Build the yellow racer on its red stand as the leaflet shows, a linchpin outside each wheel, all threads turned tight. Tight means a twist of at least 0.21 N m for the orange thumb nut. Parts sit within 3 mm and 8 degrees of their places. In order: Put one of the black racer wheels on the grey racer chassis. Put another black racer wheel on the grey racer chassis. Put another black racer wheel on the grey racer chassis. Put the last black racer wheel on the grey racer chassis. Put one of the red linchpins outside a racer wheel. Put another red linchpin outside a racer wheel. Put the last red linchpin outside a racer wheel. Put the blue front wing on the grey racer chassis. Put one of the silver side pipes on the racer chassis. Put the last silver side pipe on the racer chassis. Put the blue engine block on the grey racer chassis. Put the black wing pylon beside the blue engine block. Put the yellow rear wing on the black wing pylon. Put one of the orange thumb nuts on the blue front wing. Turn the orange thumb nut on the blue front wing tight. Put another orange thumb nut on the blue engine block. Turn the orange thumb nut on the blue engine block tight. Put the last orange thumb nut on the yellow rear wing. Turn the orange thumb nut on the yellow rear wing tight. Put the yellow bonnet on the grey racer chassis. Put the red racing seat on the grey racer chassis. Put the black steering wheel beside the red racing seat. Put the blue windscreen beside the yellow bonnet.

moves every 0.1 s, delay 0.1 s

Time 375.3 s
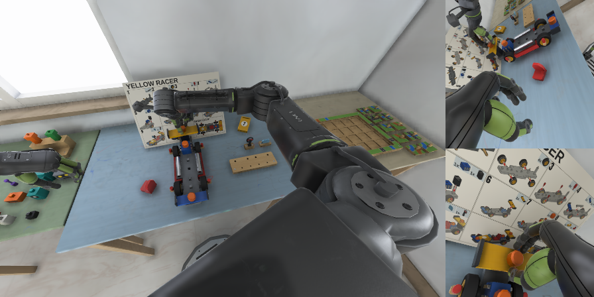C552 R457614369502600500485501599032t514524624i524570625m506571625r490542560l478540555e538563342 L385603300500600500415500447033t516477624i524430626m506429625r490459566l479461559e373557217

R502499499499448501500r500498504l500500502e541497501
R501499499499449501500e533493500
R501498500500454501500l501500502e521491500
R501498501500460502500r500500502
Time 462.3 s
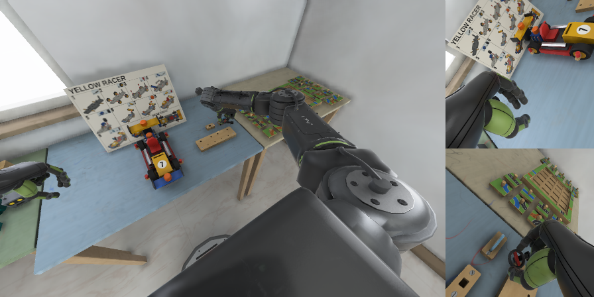C552 R503631401496600501572502570018t515525624i515570625m506545563r490542556l478541551e552565341 L385602294500600500495500400016t515468624i524438625m506438625r490460566l478461560e373552194

R477482465489480517500 L515496506503501500500
R476484464489479518500 L529493515506503499500
R476486464488479519500 L543491522508504499500
R475486465488479519500 L552489526510505499500t500501500i500499500m500499500
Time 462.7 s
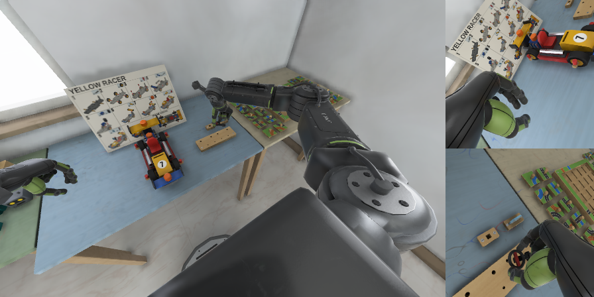C552 R491624385473594480543530585018t514525624i515570625m506545562r490542556l478541551e564564340 L393600299501600506492506400016t515468624i524438625m506438625r490460566l478461560e372552199

R475486465489479518500t502512497r500501500e514501496 L556489528511506498500
R475486465489479518500e510502497 L557488528511506498500e501502535
R474486465488479519500e506506497 L557488528511505498500
R473486465488479519500e501508498 L557488528511505498500t500501500i500499500m500499500
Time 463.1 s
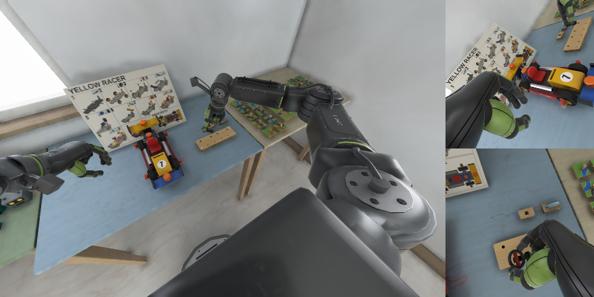C552 R479617369460579454504552586018t515525624i515570625m506545562r490543556l478541551e569565338 L418595311504598521484522404018t515469624i524437625m506437625r490460566l478461560e372553214

R473487465489480519500 L555490527511506498500
R473488465489480519500 L553491526510505498500
R472488465489479519500 L550491524510505498500
R472488466489480518500 L545495522509504499500
